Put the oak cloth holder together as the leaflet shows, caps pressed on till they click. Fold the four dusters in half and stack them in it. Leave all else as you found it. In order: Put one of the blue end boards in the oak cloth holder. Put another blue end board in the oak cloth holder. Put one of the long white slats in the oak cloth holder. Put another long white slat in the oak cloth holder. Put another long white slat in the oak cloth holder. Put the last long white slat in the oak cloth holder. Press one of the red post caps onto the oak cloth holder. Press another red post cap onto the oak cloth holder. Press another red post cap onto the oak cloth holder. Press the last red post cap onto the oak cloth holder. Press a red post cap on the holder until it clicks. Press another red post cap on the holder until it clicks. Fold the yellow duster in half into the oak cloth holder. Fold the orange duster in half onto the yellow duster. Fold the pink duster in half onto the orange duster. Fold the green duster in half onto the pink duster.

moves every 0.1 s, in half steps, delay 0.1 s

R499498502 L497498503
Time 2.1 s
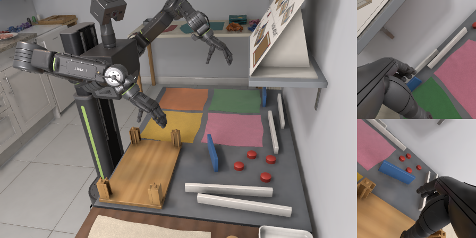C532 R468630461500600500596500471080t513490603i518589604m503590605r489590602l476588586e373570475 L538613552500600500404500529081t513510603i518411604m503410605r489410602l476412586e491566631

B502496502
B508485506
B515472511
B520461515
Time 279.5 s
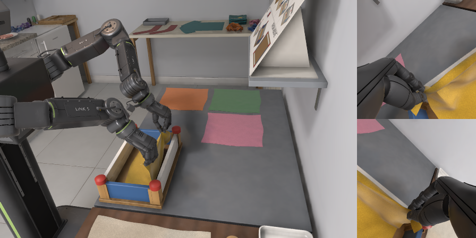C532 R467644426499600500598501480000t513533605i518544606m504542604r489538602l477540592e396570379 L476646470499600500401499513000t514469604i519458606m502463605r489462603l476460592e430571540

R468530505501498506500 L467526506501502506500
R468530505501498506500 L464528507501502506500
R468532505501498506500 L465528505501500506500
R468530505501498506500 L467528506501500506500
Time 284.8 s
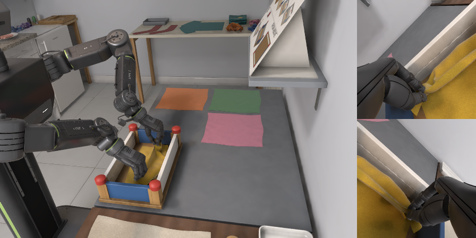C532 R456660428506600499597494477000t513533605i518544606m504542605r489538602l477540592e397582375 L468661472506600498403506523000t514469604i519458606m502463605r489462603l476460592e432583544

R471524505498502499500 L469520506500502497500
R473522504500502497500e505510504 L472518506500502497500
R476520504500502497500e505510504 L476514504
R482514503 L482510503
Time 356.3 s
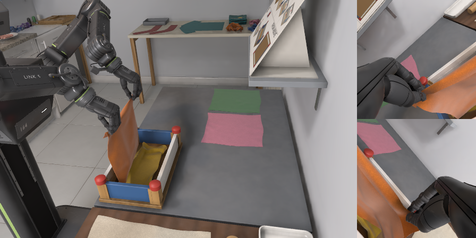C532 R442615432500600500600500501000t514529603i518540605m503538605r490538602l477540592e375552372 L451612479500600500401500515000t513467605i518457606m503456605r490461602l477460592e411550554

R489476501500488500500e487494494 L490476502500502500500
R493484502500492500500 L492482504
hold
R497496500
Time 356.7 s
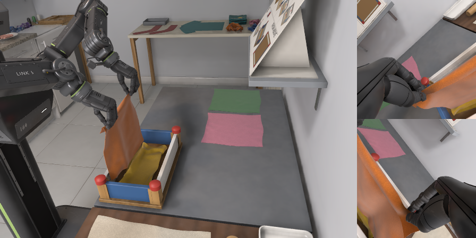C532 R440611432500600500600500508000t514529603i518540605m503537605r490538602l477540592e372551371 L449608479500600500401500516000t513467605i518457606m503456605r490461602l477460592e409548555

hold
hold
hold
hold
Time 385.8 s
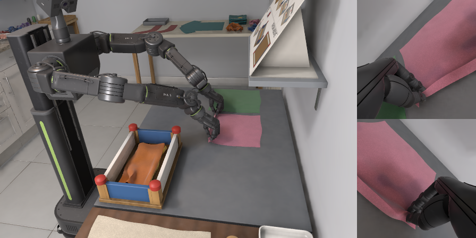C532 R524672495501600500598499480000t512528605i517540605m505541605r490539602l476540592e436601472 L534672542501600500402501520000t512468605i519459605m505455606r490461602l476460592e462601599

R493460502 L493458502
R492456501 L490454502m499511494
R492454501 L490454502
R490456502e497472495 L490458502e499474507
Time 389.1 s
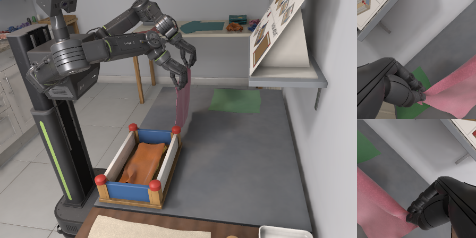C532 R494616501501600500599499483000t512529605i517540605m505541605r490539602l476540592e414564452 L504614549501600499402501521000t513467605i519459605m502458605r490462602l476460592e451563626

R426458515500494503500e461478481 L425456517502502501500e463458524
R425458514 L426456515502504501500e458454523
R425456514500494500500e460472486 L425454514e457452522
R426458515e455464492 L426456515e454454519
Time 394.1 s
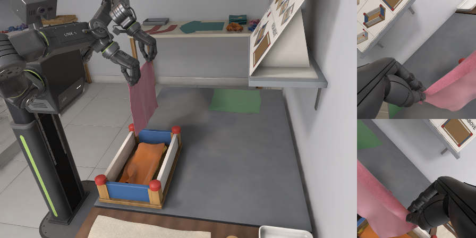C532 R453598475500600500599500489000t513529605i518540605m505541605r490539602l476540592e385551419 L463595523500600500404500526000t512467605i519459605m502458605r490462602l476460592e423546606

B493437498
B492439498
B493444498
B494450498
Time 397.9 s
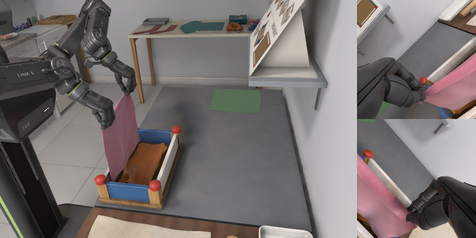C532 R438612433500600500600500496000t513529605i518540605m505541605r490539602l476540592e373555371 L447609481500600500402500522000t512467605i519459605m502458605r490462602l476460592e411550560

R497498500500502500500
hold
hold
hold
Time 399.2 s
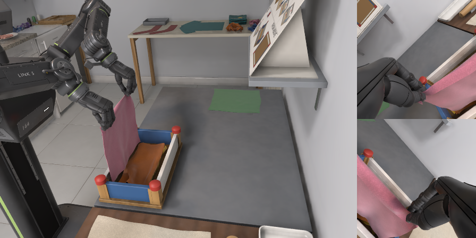C532 R438613433500600500600500495000t513529605i518540605m505541605r490539602l476540592e373554371 L447610481500600500402500522000t512467605i519459605m502458605r490462602l476460592e411550560

R501518498 L502518501500496500500
R503518497 L503518500500496500500
R504518498 L504518498
R507518498 L508518496
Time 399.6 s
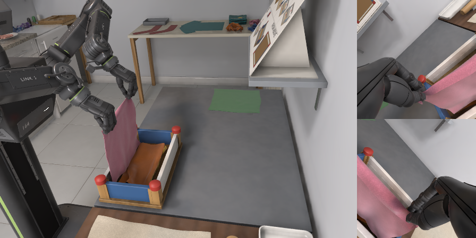C532 R438616432500600500600500495000t513529605i518540605m505541605r490539602l476540592e374556371 L447613481500600500402500520000t512467605i519459605m502458605r490462602l476460592e412550558

R510516498500502500500 L511516499
R511514496 L512516497
R511514496500504500500 L512516497
R514516496 L512516497
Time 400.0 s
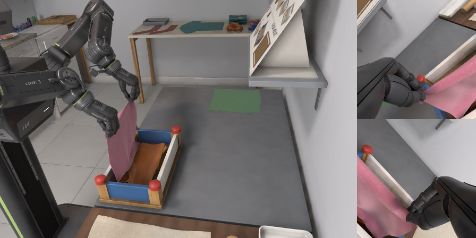C532 R440619432500600500600500494000t513529605i518540605m505541605r490539602l476540592e376558371 L450617480500600500402500519000t512467605i519459605m502458605r490462602l476460592e414552557

R514518496 L515518497
R517520495500502500500 L518520497
R519520495500504500500 L521520496501502498500
R519520495 L521522496e511508486
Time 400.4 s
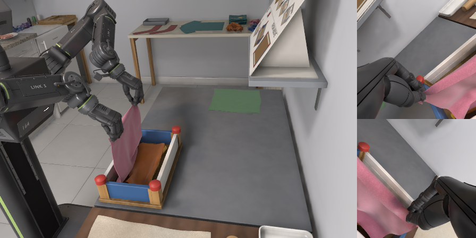C532 R443623431500600500600500492000t513529605i518540605m505541605r490539602l476540592e378559371 L453620479500600500402500519000t512467605i519459605m502458605r490462602l476460592e416554556

R519522495498504499500e517506511 L521522496
R519522495 L519520495
R517518495500504497500 L518518497
R512516497 L515516497
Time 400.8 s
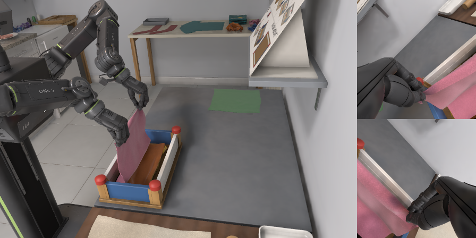C532 R447627430500600500599500490000t513529605i518540605m505541605r490539602l476540592e381561373 L457624478500600501402500520000t512467605i519459605m502458605r490462602l476460592e418555553

R510512498500502500500 L512512497
R507508498 L507508498
L503504500
hold
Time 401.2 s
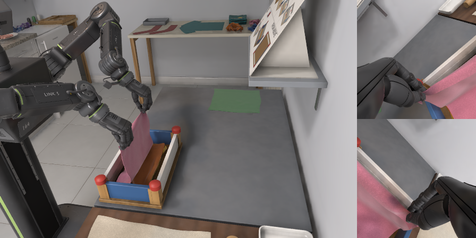C532 R450629429500600500599500489000t513529605i518540605m505541605r490539602l476540592e383562373 L460627477500600501402500520000t512467605i519459605m502458605r490462602l476460592e420557552

hold
hold
hold
hold
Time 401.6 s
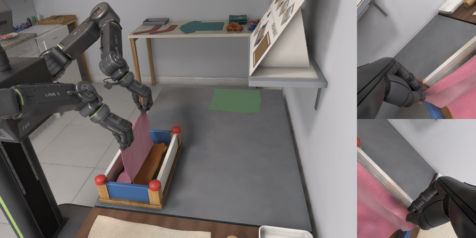C532 R450629429500600500599500489000t513529605i518540605m505541605r490539602l476540592e383562374 L460627477500600500402500520000t512467605i519459605m502458605r490462602l476460592e420557552

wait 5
R498500499 L500500500
R503504500 L503504500
R508510496500502500500 L510510498
R517518495 L517518495500502500500
R522524495500504500500 L522524495
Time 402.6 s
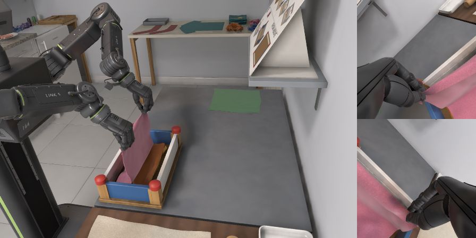C532 R451630429500600500599500488000t513529605i518540605m505541605r490539602l476540592e384563374 L461628477500600500402500520000t512467605i519459605m502458605r490462602l476460592e421557551

R525526494 L526526493498502499500e521530493
R525526494501504498500 L528526494498502499500e522538498
R523526493501504498500 L528528494e522538495
R523528493 L528528494
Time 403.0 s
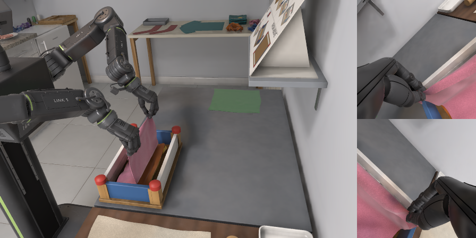C532 R455635428500600500599500486000t513529605i518540605m505541605r490539602l476540592e387566375 L466633476500600500402500521000t512467605i519459605m502458605r490462602l476460592e424562550

R525528492498504499500 L528528494500502500500
R526528493 L528528494
R526526493500504500500 L526528493498502499500
R523526493500504500500e518514512 L525528494498502499500
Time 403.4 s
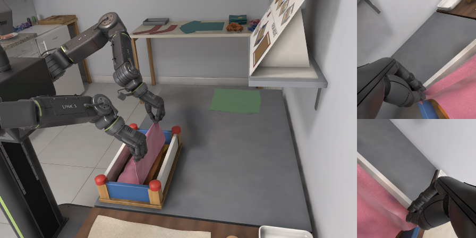C532 R460640427500600500599500484000t513529605i518540605m505541605r490539602l476540592e390569376 L471638474500600500403500522000t512467605i519459605m502458605r490462602l476460592e427567548

R514526496 L519528495
R504526498500502500500 L512528497
R489524501502502501500 L496526499500502500500
R479520504500502503500 L482522503
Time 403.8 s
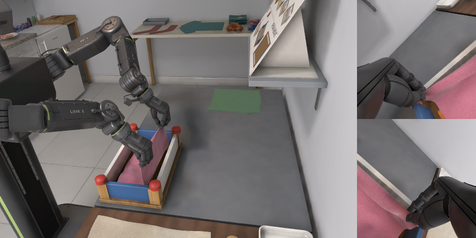C532 R463645426499600500598501482000t513529605i518540605m505541605r490539602l476540592e393571378 L475643473500600500403500523000t512467605i519459605m502458605r490462602l476460592e429570546

R473516504502500504500 L473520504500500503500
R471516505501500506500 L471520507
R471516505 L471520507e504522511
R472518506499500504500 L472520506e504526514
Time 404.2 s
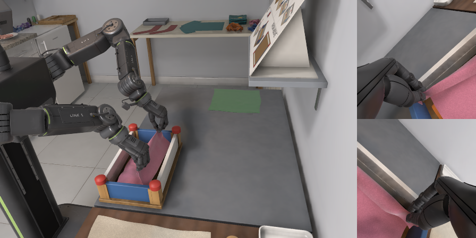C532 R460649427497600501598503481000t513529605i518540605m505541605r490539602l476540592e393573377 L472647474499600500403499524000t512467605i519459605m502458605r490462602l476460592e430572547

R472518506501500506500 L472518506
R472516506 L472518506500502503500
R471516505502500504500 L471518507
R471516505502500504500e500502500 L471520505
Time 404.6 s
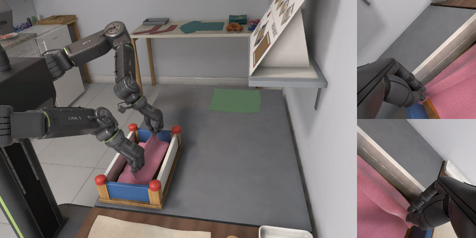C532 R455652427495600501598506481000t513529605i518540605m505541605r490539602l476540592e393574376 L467651475498600500403498524000t512467605i519459605m502458605r490462602l476460592e430575549

R472516506501500506500 L471520505500500503500m502509496
R472516506 L472520506
R472516506499500504500 L472520506
R472516506502502504500 L472520506502500501500i496518491
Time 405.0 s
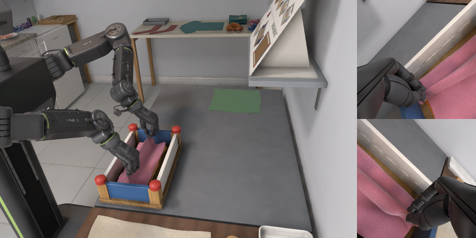C532 R450655429492600502598509481000t513529605i518540605m505541605r490539602l476540592e392574376 L462655476496600500403497524000t513467605i519458605m505458606r490462602l476460592e431577550

R473514504502502504500 L473518504
R476512504502500504500 L478514505500500503500
R482510503 L482510503
R488508503500500503500 L488506503
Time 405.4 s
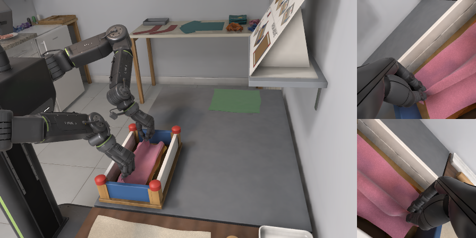C532 R445658429489599503597511481000t513529605i518540605m505541605r490539602l476540592e392576375 L457658477496600501403496524000t514467605i519458605m505458606r490462602l476460592e431579550

hold
L496502502
R497498500
hold
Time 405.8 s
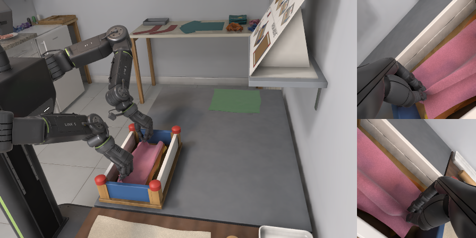C532 R444659430488599503597512481000t513529605i518540605m505541605r490539602l476540592e392576375 L456659477495600500403495524000t514467605i519458605m506458606r490462602l476460592e431580551

L497498500
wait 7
Rt504530486i498484492m499492496 Lt503470484i496517491m499509495l500499500
Rt502520492i499493497m499499498r499506500l499505501 Lt501481491i498508496m498502497r499494501l500495500
Rt501504498i500508501m499510500r499512500l499513501 Lt499500498i499494499m499492499r499488500l499486501
Rt500494500i500515501m499513500r500514500l500516500 Lt498511500i499485501m499487500r500486500l500482500
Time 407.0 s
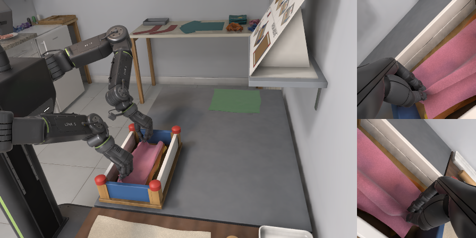C532 R444659430488599503597512481000t512529605i518540605m504541605r490539602l476541592e392576375 L456659477495600500403495524000t514467605i520457606m506457606r489461602l476459592e431580551

Rt500491500i500518501m499514500r500514500 Lt499513500i499485499m499486500r500485500
Ri500513499 Lt499513500i498488499m499489500r501491500l501493499
Rt500495500i500505499m500504500l501504500 Lt500505500i499497499m499496500l501497500
Rt500499500i500500499 Lm500500501
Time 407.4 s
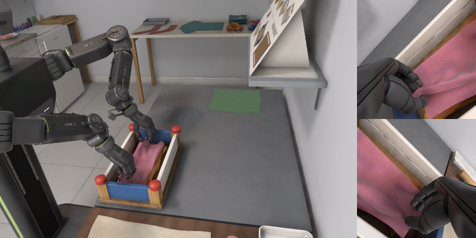C532 R444659430488599503597512481021t512523604i518557606m503556605r489556602l476556592e392576375 L456660477495600501403495524022t513477604i518443605m504443605r489444602l476442592e431580551

Ri500499500 Li500502501
Lm500501500
hold
hold
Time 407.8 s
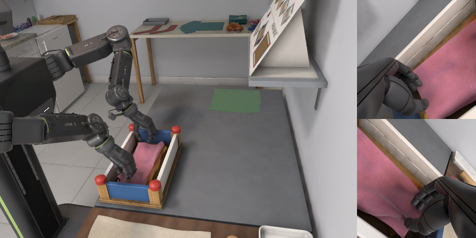C532 R444659430488599503597512481023t512522604i518557605m504557605r489557602l477558592e392576375 L456659477495600501403495524023t513479604i517443606m504443605r490443602l477441592e431580551

hold
R497494500 L497494500
R497488500 L497486500
R497478500498500499500 L499478502
R497472500 L499472502501502498500e494478498
R499466502498498499500 L497466500
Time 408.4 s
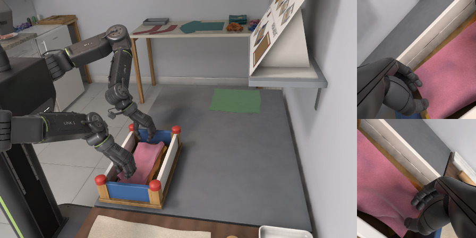C532 R444658430488599503597512481023t512522604i518557605m504557605r489557602l477558592e392575375 L456658477495600500403495524023t513478604i517443606m503443605r490443602l477441592e431579551

R500460500498498496500 L497460500501500498500
R499454502498500490500e487472500 L498452499500498497500
R499448502497500488500e484470497 L500446500499498494500
R499450502497500488500e484474497 L499448502499500494500
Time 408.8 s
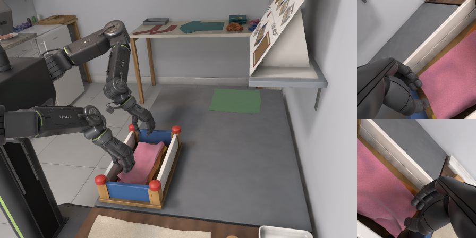C532 R444651430491600501598509481023t512522604i518557605m504557605r489557602l477558592e390572374 L456651477496600501403496524023t513478604i517443606m503443605r490443602l477441592e429574552

R498456499497498488500e485480496 L499454502499500494500
R498466499498500490500 L498466499
R498476499499500494500 L498476499500500497500
R500486500500500497500 L500486500
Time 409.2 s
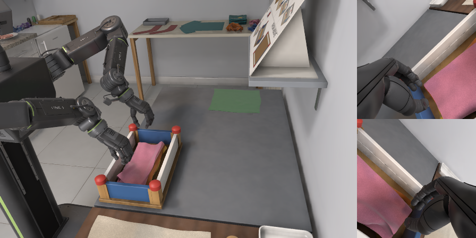C532 R444643430499600500598501481023t512522604i518557605m504557605r489557602l477558592e387567374 L456643477499600500403499524023t513478604i517443606m503443605r490443602l477441592e427570554

hold
R499498502
hold
hold
L497500500
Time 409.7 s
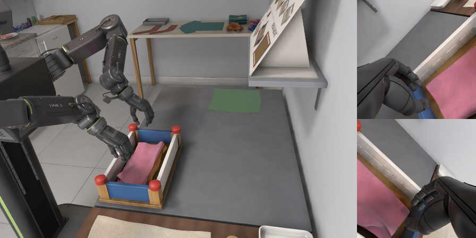C532 R445641430500600500598500481023t512522604i518557605m504557605r489557602l477558592e386567374 L456641477500600500403500524023t513478604i517443606m503443605r490443602l477441592e426569554

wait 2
R503504500 L503504497
R508510496501502498500 L509510495
R517518495501504498500 L516518493
R522524495500504500500 L522524489
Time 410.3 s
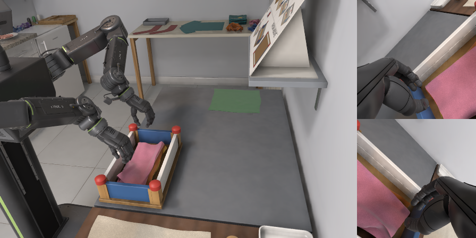C532 R445642430500600500598500481023t512522604i518557605m504557605r489557602l477558592e387567374 L457642477500600500403500524023t513478604i517443606m503443605r490443602l477441592e427570553

R525530494500504500500 L524530489
R526530493500504500500 L526530487
R525530492500506497500 L526530487
R523528493500506497500 L524528486
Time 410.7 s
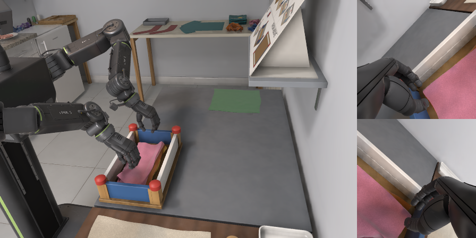C532 R451648428500600500598500478023t512522604i518557605m504557605r489557602l477558592e390571375 L462648474500600501403500524023t513478604i517443606m503443605r490443602l477441592e429573550

R523530493500506500500 L524530486
R526528493500504500500e519516515 L524528489498498499500e512516476
R522526495500504500500 L523526490
R519520495 L519522489
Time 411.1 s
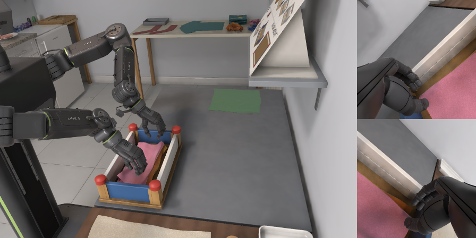C532 R456653427500600500597500475023t512522604i518557605m504557605r489557602l477558592e393574377 L467653472500600500403500524023t513478604i517443606m503443605r490443602l477441592e432577546

R514516496501504498500 L513516493
R510512498 L508510493
L504504498
hold
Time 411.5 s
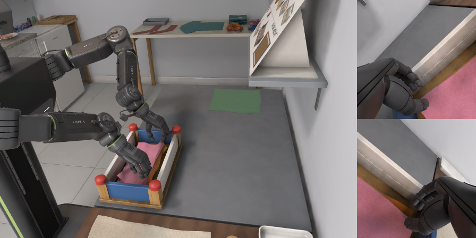C532 R458656426500600501596500473023t512522604i518557605m504557605r489557602l477558592e395577378 L470656470500600500403500524023t513478604i517443606m503443605r490443602l477441592e433579544

hold
hold
R497506500 L499506502
R499512502 L500512500
R499522502 L500520500
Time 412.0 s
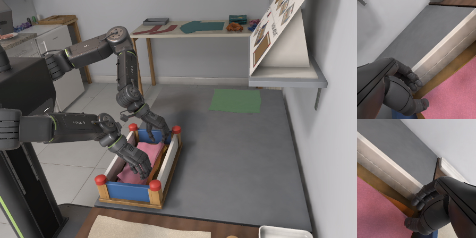C532 R458657426500600501596500473023t512522604i518557605m504557605r489557602l477558592e395577378 L470657471500600500403500523023t513478604i517443606m503443605r490443602l477441592e433579543

R499530504 L500526500
R499534504497500500500 L502528501
R497534503e510538500 L502528501
R497526503e505540494 L500522500
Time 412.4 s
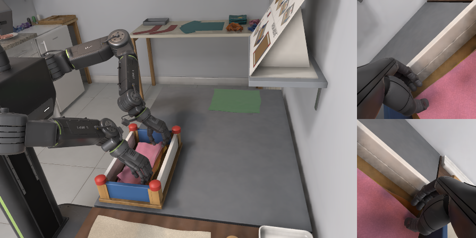C532 R459662427500600500596500473023t512522604i518557605m504557605r489557602l477558592e397580379 L471662471500600500403500524023t513478604i517443606m503443605r490443602l477441592e434582543

R497520500e502528494 L498518499
R497514500 L498512499
R497512500 L497510500
R499508502
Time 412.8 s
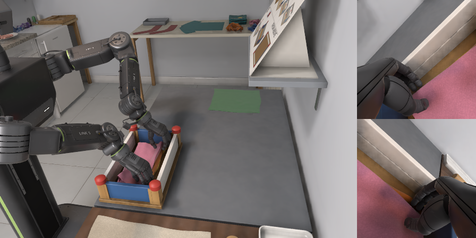C532 R459666427500600499596500473023t512522604i518557605m504557605r489557602l477558592e398585378 L471665470500600500403500524023t513478604i517443606m503443605r490443602l477441592e434585542

R500504500 L499504502
R498502499
R497500500
hold
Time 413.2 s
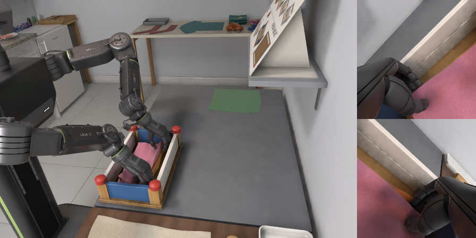C532 R459667427500600499596500473023t512522604i518557605m504557605r489557602l477558592e398586379 L471666471500600500403500524023t513478604i517443606m503443605r490443602l477441592e435585542

hold
Rt500503500i500498500m500498500r500497500l500497500 Lt500498500i500504500m500503500r500503500l500503500
Rt500505500i500496500m500496500r500495500l500495500 Lt500495500i500506500m500505500r500505500l500505500
R500498500i500496500m500495500r500495500l500495500 Li500506500r500505500
Rt500504500i500496500m500495500r500495500l500494500 Lt500496500i500507500m500505500r500505500l500506500
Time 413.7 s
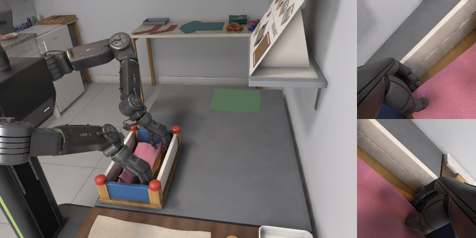C532 R459667427500600499596500473017t513525604i518555605m504555605r489554602l477555592e398586379 L471666471500600500403500524017t513476604i517447606m503446605r490446602l477444592e435585542

Rt500504500i500496500m500495500r500495500l500494500 Lt500496500i500506500m500505500r500505500l500506500
Rt500504500i500496500m500495500r500494500l500494500 Lt500496500i500507499m500505500r500505500l500506500
Rt500504500i500496500m500495500r500494500l500494500 Lt500496500i500507499m500505500r500505500l500506500
Rt500504500i500495500m500495500r500494500l500494500 Lt500496500i500506499m500505500r500505500l500506500
